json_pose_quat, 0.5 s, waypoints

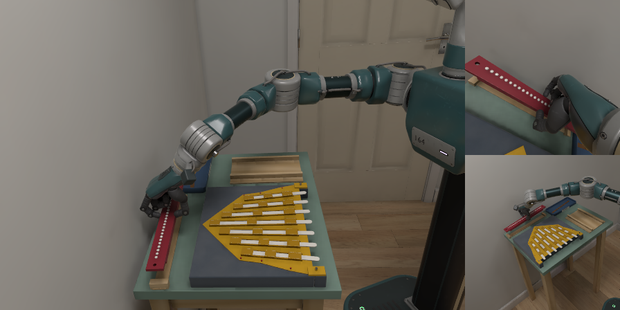R 770 -101 917, -1 0 -100, 93 -36 -1, 20, tips 17 22 107, 17 69 108, 6 45 64, -10 42 58, -22 41 52. Base. Camera 813 617 1472, -25 -83 -49, -94 33 -7
{"arm": {"position": [0.770, -0.101, 0.917], "rotation": [0.002, -0.824, -0.567, 0.003], "gripper": 0.020, "thumb": [0.017, 0.022, 0.107], "index": [0.017, 0.069, 0.108], "middle": [0.006, 0.045, 0.064], "ring": [-0.010, 0.042, 0.058], "little": [-0.022, 0.041, 0.052]}, "base": [0.000, 0.000, 0.000]}

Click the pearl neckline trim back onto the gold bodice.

{"arm": {"position": [0.748, -0.092, 0.917], "gripper": 0.004, "thumb": [0.017, 0.032, 0.103], "index": [0.019, 0.058, 0.104], "middle": [0.006, 0.045, 0.063], "ring": [-0.010, 0.043, 0.056], "little": [-0.021, 0.042, 0.051]}}
